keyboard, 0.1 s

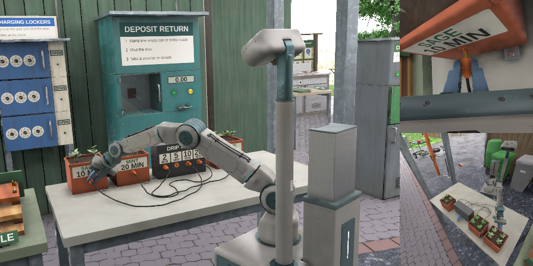R -492 535 1697, -66 68 32, 75 56 36, 14. Base. Camera 602, -1 20 98, 100 4 0

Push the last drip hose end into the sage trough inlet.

> a1 w2 x14
